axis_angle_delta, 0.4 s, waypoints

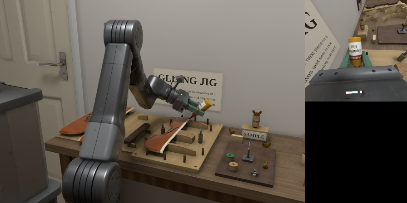R 672 -55 86, 36 -81 -46, -93 -34 -13, 34. Base. Camera -416 -460 507, 82 48 -31, 50 -86 -1

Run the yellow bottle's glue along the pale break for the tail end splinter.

position: 4.5 0.5 -0.7; rotation: 0.32 -0.86 -0.40 1.5; gripper: 2.9
